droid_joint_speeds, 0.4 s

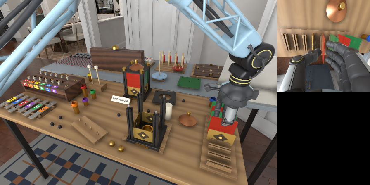R joints 31 48 -24 82 28 50 -55, 632 -561 118, 11 -2 -99, 98 -16 11, 13, tips 0 -19 175, 30 17 178, 0 17 178, -30 17 178. Torso joints 480. Base. Camera 99 -362 541, 81 25 -53, 27 -96 -4

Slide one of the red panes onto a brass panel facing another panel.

[0.00, 0.00, 0.00, 0.00, 0.00, 0.00, 0.00, 0.92, 0.000, 0.003, 0.000, 0.000, -0.003, 0.000, 0.000, 0.000, 0.000, 0.000, -0.004, 0.000, 0.000, 0.000, 0.000, 0.000]
